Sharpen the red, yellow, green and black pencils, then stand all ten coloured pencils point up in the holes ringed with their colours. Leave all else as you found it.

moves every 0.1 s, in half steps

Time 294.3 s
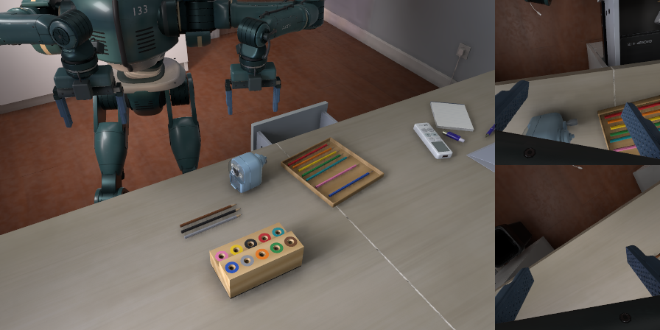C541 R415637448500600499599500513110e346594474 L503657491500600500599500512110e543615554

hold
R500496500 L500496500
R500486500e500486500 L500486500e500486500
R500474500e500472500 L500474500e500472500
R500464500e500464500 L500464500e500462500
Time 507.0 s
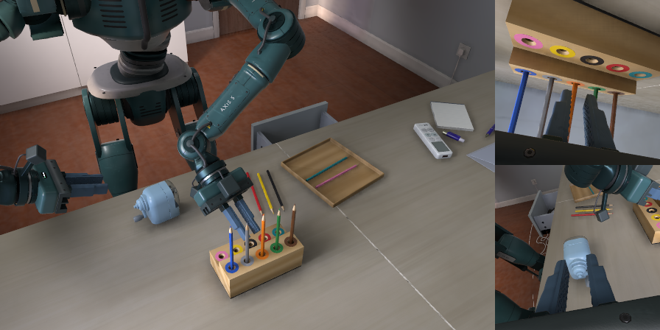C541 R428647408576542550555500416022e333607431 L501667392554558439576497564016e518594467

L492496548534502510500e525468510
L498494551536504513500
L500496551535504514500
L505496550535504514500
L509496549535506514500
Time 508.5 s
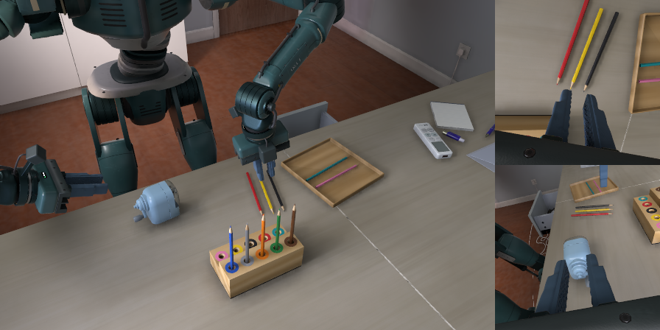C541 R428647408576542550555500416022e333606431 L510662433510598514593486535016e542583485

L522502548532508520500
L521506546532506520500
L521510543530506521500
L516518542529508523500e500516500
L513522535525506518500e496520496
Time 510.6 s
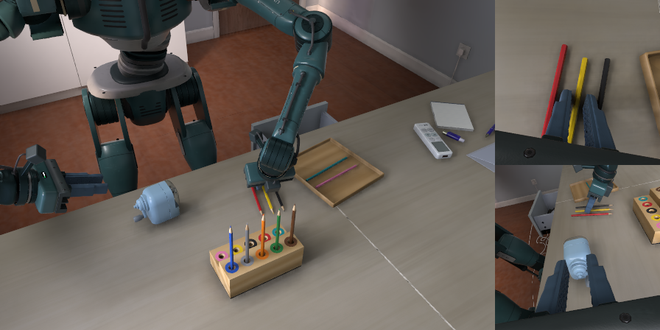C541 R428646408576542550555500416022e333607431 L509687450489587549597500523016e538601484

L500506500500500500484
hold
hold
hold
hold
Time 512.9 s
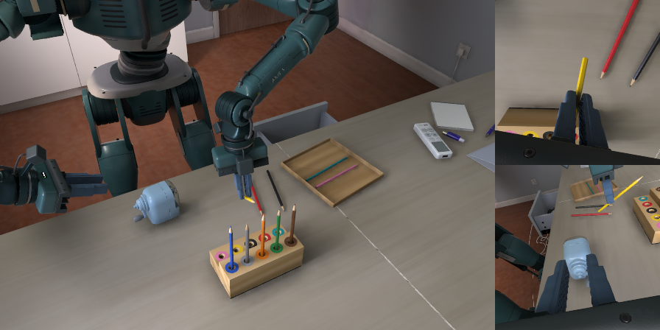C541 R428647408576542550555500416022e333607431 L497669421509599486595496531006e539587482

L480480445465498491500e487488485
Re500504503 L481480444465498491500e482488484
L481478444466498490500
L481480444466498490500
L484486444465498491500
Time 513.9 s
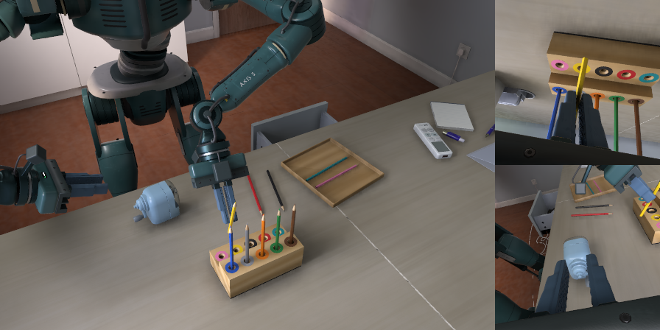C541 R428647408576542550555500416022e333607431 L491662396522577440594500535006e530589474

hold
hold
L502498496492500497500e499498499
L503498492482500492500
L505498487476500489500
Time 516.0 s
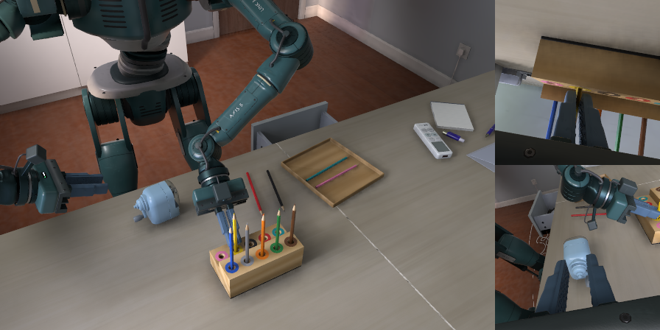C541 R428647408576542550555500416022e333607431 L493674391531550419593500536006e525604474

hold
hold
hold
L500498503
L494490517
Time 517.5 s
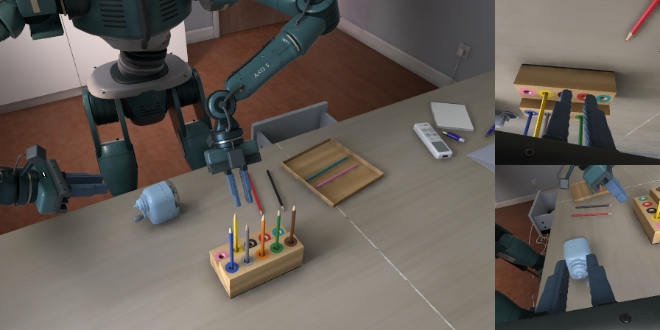C541 R428647408576542550555500416022e333607431 L498666415521585452594495533016e539585482

Re500500500 L529492544535500512500e520468522
L532492544536500510500
L532492544536502510500
L531492542535502512500
L531494542535502512500
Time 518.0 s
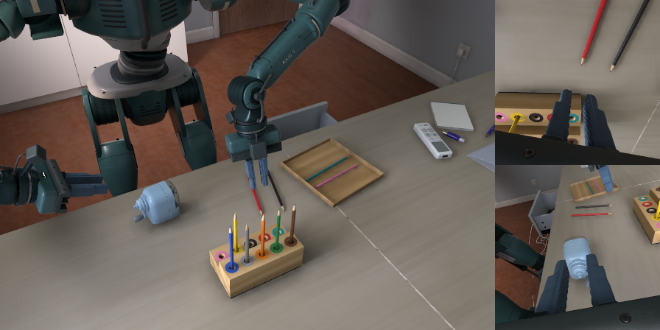C541 R428647408576542550555500416022e333607431 L507664427511598483595495529016e545579489

L532496544535502512500
L532496544535502512500
L532498544535500512500
L532500544536502510500
L532504544536502510500
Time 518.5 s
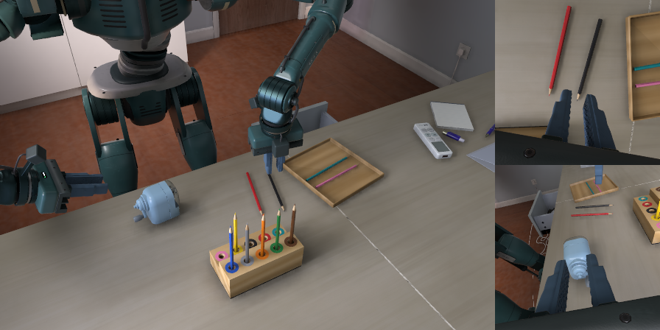C541 R428647408576542550555500416022e333607431 L515663439500599516597496526016e547580492

L532506541535502512500e496508498
L531512540535502512500
L527518538532502511500
L516524529525500510500
L506522519518500505500
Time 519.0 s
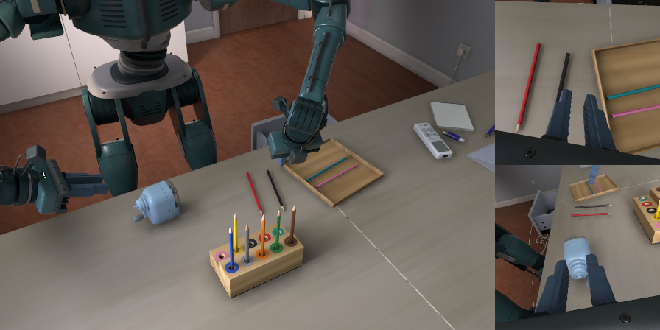C541 R428647408576543550555500416022e333607431 L523667449489589545597500524016e546586490

L502514509510502502500
hold
hold
hold
L484524506
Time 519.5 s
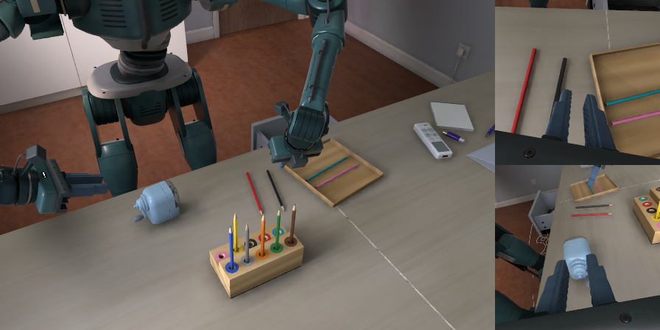C541 R428647408576542550555500416022e333607431 L523669450489587548597500523016e545587489

L470550511
L465564513
L470564511e484530485
L483552508
L494534503
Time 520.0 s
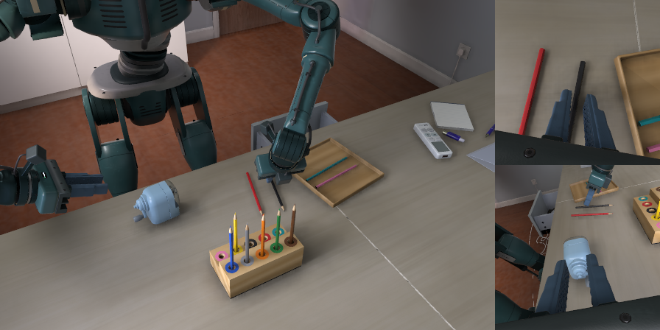C541 R428647408576542550555500416022e333607431 L515685453489587549597500523016e541595486

L499526501
L500520500
L501512499
L501506499
L501506499499500499484
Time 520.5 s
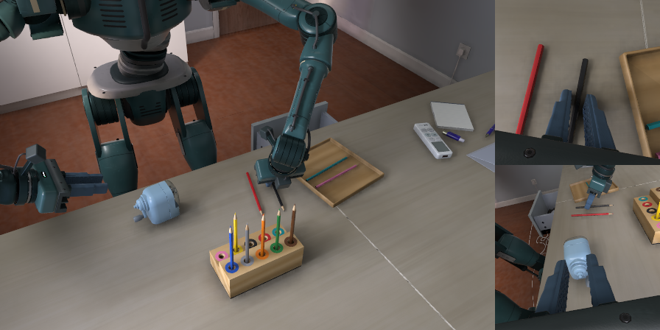C541 R428646408576542550555500416022e333607431 L515687453488586549597500523016e540598486

hold
hold
hold
hold
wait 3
L503492503
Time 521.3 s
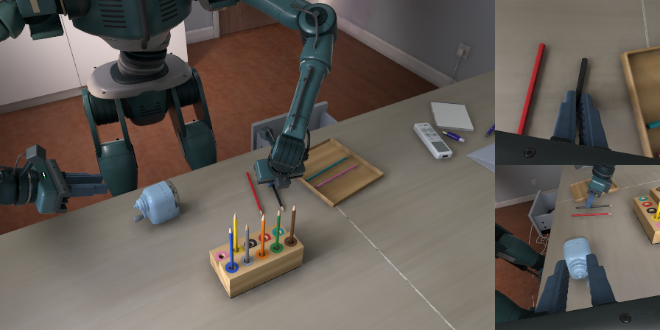C541 R428647408576542550555500416022e333607431 L515687453488587548597500523006e540598486

L501478501
L496466490493498498500
L491466478487498495500
L486470467479498492500
L482472457472498490500
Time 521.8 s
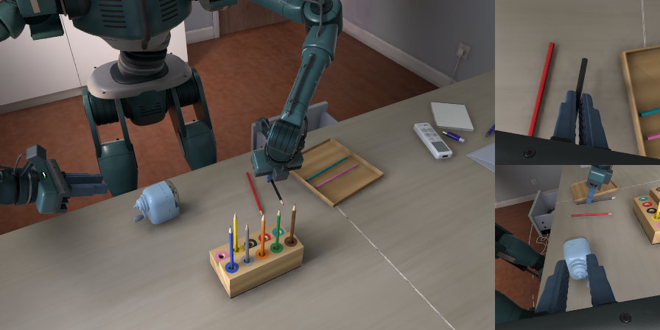C541 R428647408576542550555500416022e333607431 L513680449492591540597498524006e543592487

L481474452468498489500e506464503
L481476450465498488500e503466500
L481478450465498488500e500472497
L481478450466496490500
L480476448466496490500
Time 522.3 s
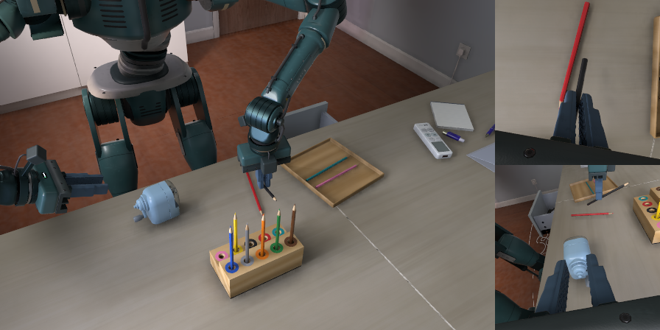C541 R428647408576542550555500416022e333608431 L508673435502600509596496528006e543584487

L481478447466498490500
L481480447466498490500
L481480447466498490500
L481478447466498490500
L481478447464498490500e487492485
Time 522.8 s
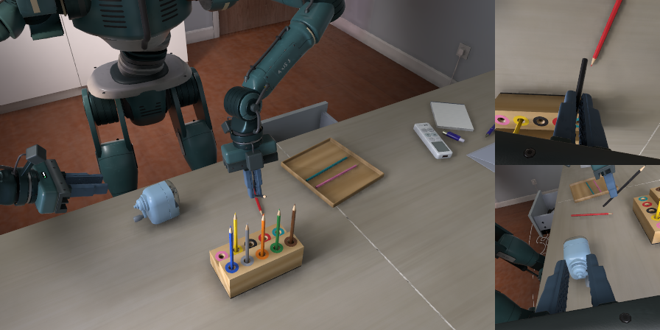C541 R428647408576542550555500416022e333607431 L503667420512597477595496532006e541581484

L483480445464498490500e484496482
L484482444465498491500e480500481
Re499500499 L486486443468498491500
L488486446468498491500
L495490456472498493500
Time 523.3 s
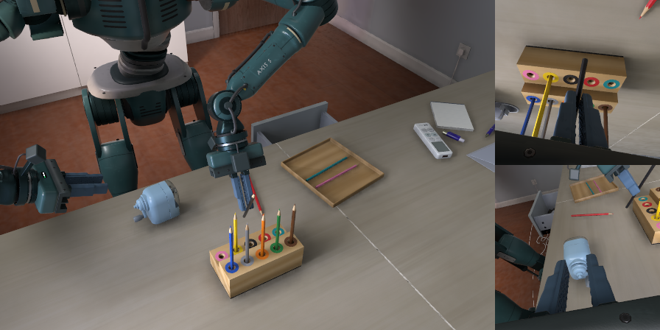C541 R428646408576542550555500416022e333607431 L499662405521583448594499535006e536581478

L500500470479498495500
L501500483
L500500494
hold
hold
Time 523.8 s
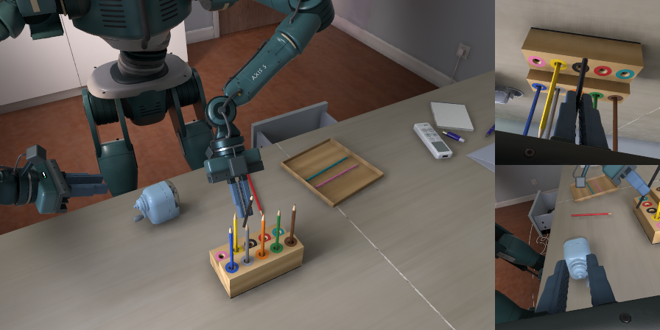C541 R428647408576542550555500416022e333607431 L499662400523577440593500536006e534583477

L503500497492502497500
L503498492482502492500
L506500489474500489500
L506500486469500487500
L505504487469500490500
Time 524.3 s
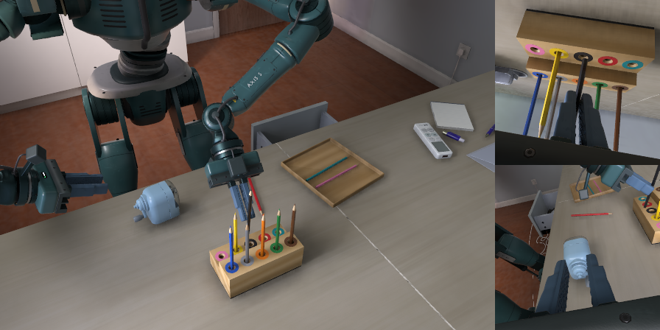C541 R428647408576542550555500416022e333607431 L500662398529560426593500536006e535589478

L503506489472500490500
L503512489482502492500
L502516490492502497500e489516494
L502518496
L500518500
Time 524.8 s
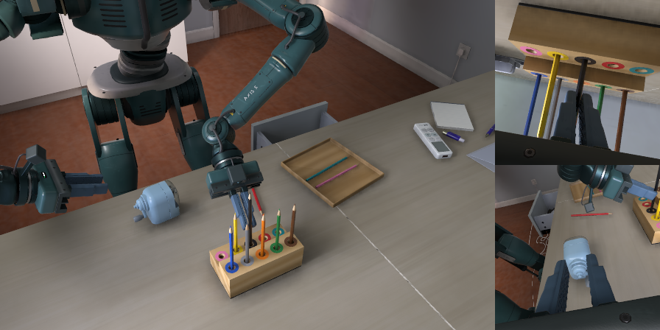C541 R428647408576542550555500416022e333607431 L501666395531550419593500536006e533595478

L500524500500500500500
L500530500
L500532500
L500534500e487520495
L500520500
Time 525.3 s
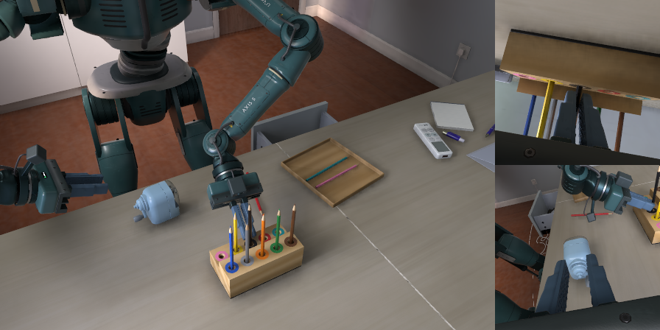C541 R428647408576542550555500416022e333607431 L501674395531550419593500536006e531601477

hold
hold
hold
L500500500500500500510
hold
hold
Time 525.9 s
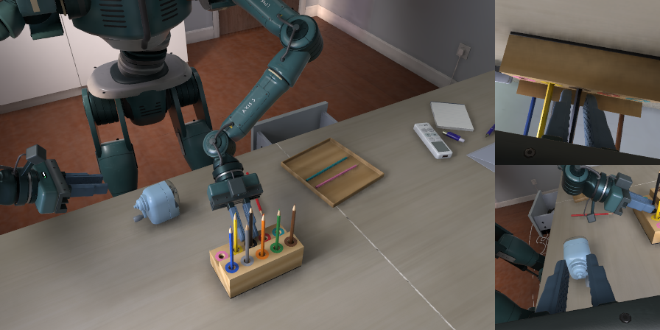C541 R428647408576542550555500416022e333607431 L501674395531550419593500536016e530601477

hold
L495496510
L490486525
L490480534506500500500
L491486532517500504500
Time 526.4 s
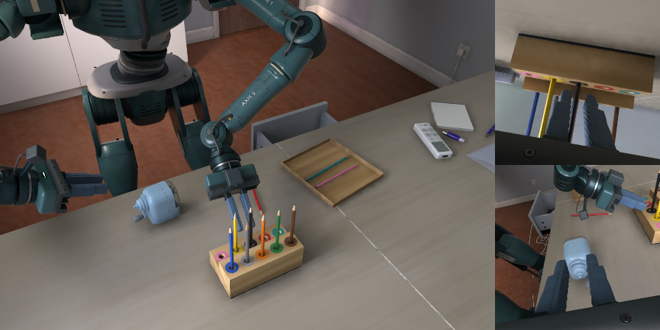C541 R428647408576542550555500416022e333607431 L499671401531553421593499536016e533599479

L494490532525500507500e515458502
L497492535532500509500
L501494537535500509500
L503494536536500510500
L504494537535500512500
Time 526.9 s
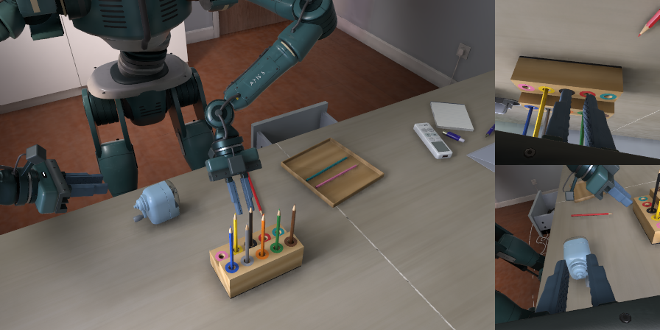C541 R428647408576542550555500416022e333607431 L499669411524577441594496534016e537588480

L505494538534500510500
L507494540536502510500e510462508
Re501496499 L508494539536502510500e507464507
L511496539535500512500e509470510
Re500502500 L511498542535500512500e507482510
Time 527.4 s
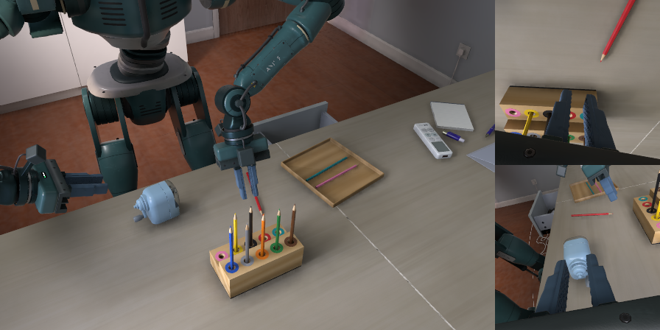C541 R428646408576542550555500416022e333606431 L501667422515594470595495531016e540579483

L511496539535502512500
L509498540536502510500
L511494539535502509500
L514496542535502512500
L515498540535500512500
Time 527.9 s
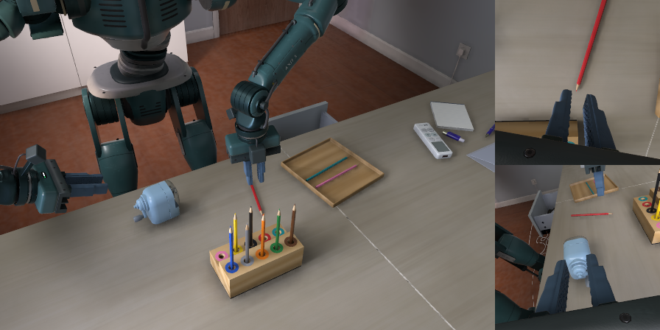C541 R428647408576542550555500416022e333607431 L504666433504600502596496527016e542578486

L514498539535502512500
L512498540535502512500
L512500540535502512500
L514502539535502512500
L515504538535502512500
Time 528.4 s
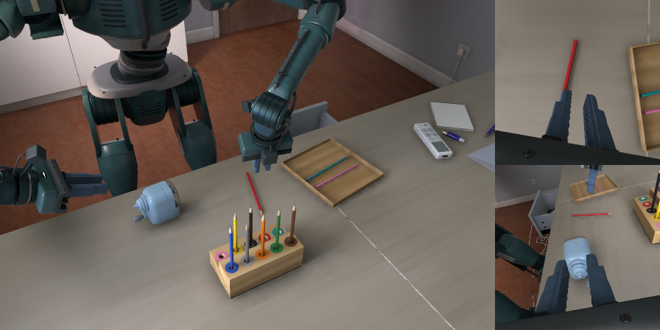C541 R428647408576542550555500416022e333607431 L508666444493593535597498524016e542582486

L511508533531500510500
L506514524522500507500e489516488
L504512516513502505500
L501504507506500503500
hold
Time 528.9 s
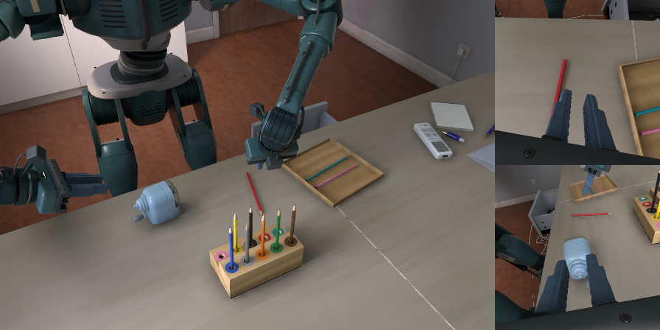C541 R428647408576542550555500416022e333607431 L509668449488587548597500523016e541586484

hold
hold
L484526504
L470552509499502499500
L468564510
L471564510
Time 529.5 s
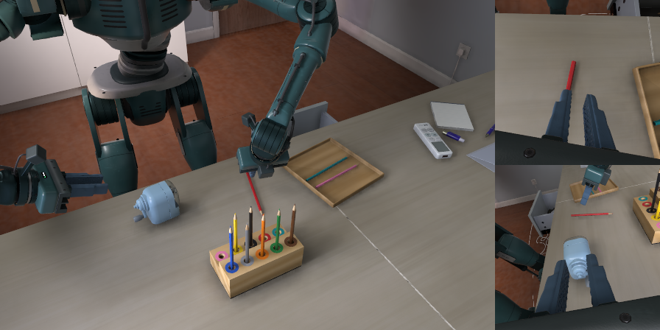C541 R428647408576542550555500416022e333607431 L504678450489587548597500523016e538592482

L484552506e481528485
L494536503500500500500
L500524500
L501520501
L500512500
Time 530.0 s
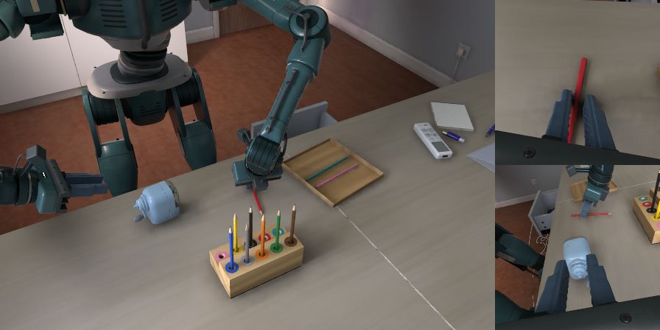C541 R428647408576542550555500416022e333607431 L502687451489587549597500523016e535597480

L500508500500500500484
hold
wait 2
L504508502
hold
hold
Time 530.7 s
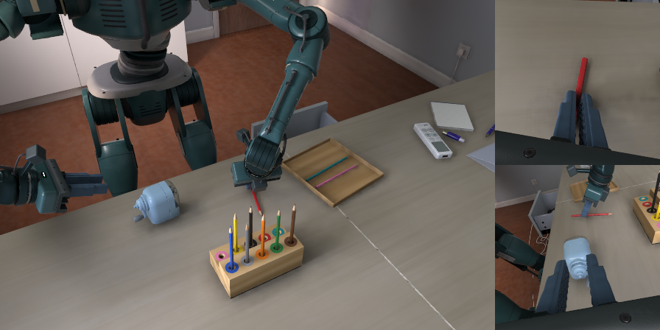C541 R428647408576542550555500416022e333607431 L501687451488587549597501523006e535597480

L504494502
L503480500
L500468492494500497500
L501466483486498494500
L501470472476498492500
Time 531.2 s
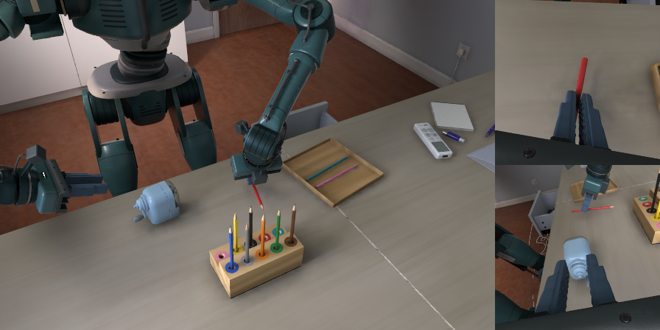C541 R428647408576542550555500416022e333607431 L502681448491590542597498524006e537593481

L502472463469498490500
L502472458468498489500
L501474456468498489500e508462506
L502476455466496490500e504462502
L504476453466496490500e506472503
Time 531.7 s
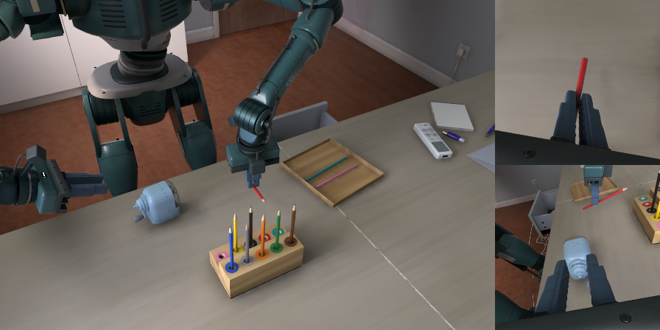C541 R428647408576542550555500416022e333607431 L502674436501599511596496527006e540583483

L504478453466498490500e503478503
L504478453465498488500
L502478452465498488500
L502478452466498490500
L502478452466498490500
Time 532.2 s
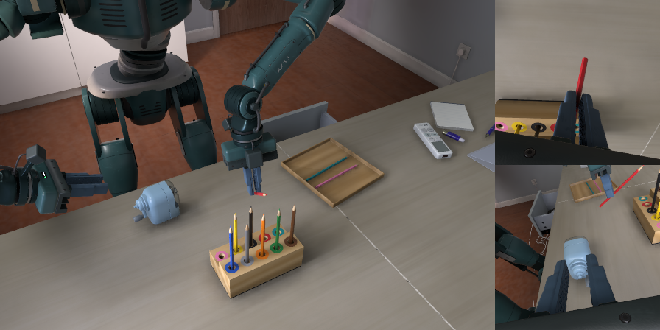C541 R428647408576542550555500416022e333607431 L503668423512597479595495531006e540577484

L504478451465496491500
L505480452465496491500e497494497
L505484452466498490500e496500496
L507486451466498490500e495508494
L508488452468498491500
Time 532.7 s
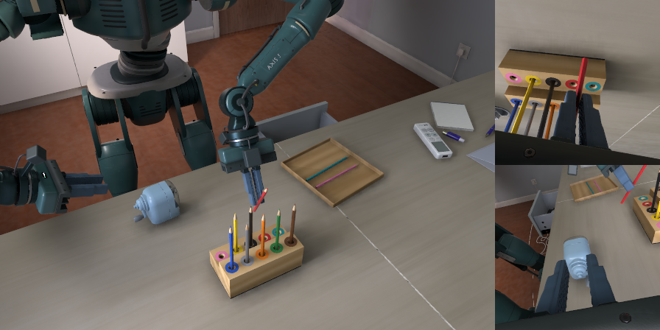C541 R428647408576542550555500416022e333607431 L505663410521584450594498535006e539577482

L507490464473500495500
L507498475480500496500
L505500485489500497500
hold
hold
hold
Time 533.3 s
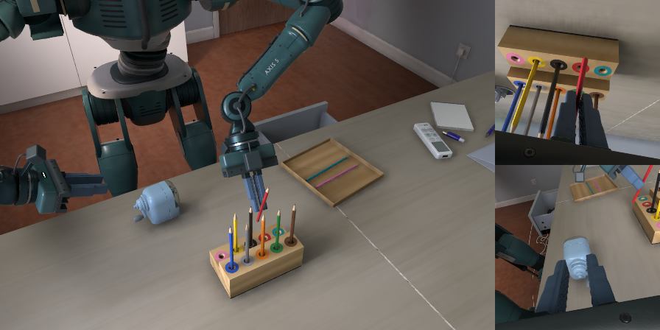C541 R428647408576542550555500416022e333607431 L506662405523576440593500536006e539581482

L502498496492500497500
L503498492482500492500
L506500489475500490500
L506500486471500489500e499530501
L503502486469500490500e496532498
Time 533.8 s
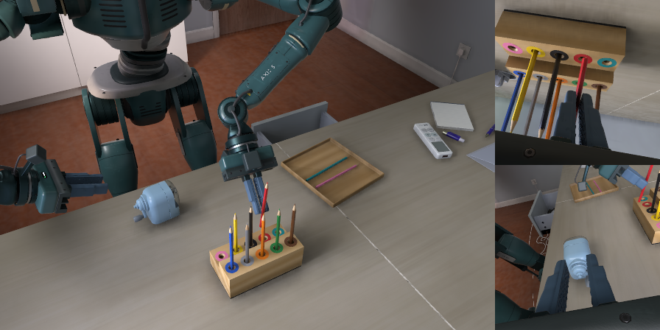C541 R428646408576542550555500416022e333606431 L507662402528563428593499536006e540586483

L503506489472500490500
L503514492482502492500
L503516492492502497500
L500518494497500500500
L500518497
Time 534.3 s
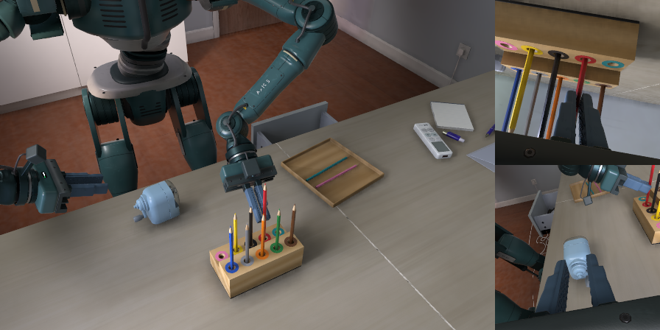C541 R428646408576542550555500416022e333607431 L508665399531550419593500536006e538594482

L500524500
L500536503
L500534500
L499532501
L499520501
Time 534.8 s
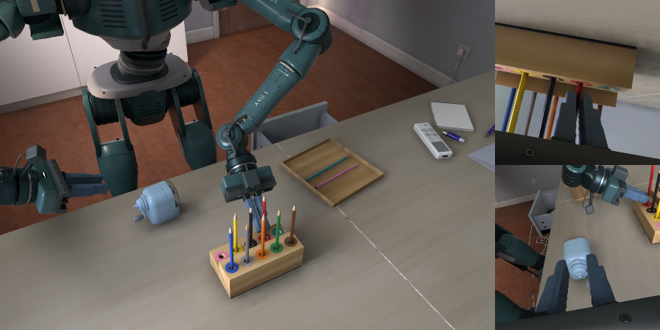C541 R428647408576542550555500416022e333607431 L508673400531550419593500536005e536600482

hold
hold
L500500500
L500500500500500500510
hold
hold
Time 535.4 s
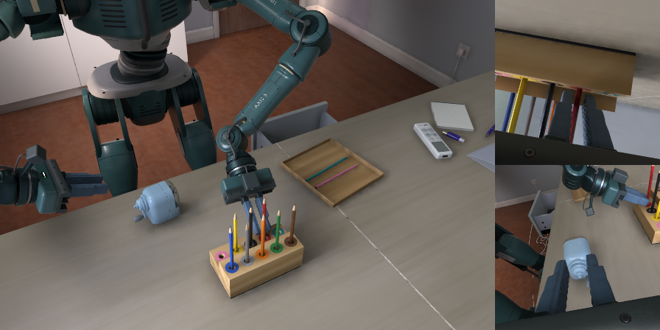C541 R428647408576542550555500416022e333607431 L508674399531550419593500536015e536600482

hold
L500500503
L494490517
L489482532501500501500
L493480536501496510500
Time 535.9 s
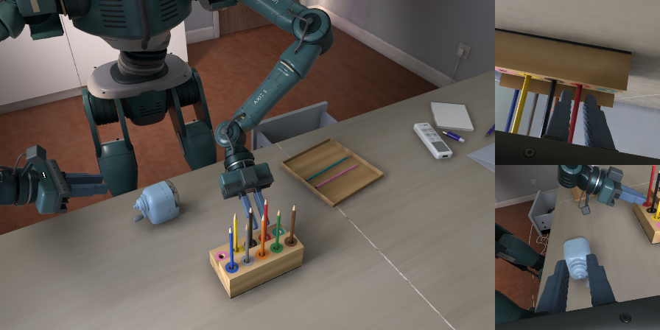C541 R428647408576542550555500416022e333607431 L507672403531550419593501536015e538599484

L500482535500492521500
L505486536501490531500
L511488539504488534500e535486541
L515488540504486534500e535484544
L517490539503486533500e535488550
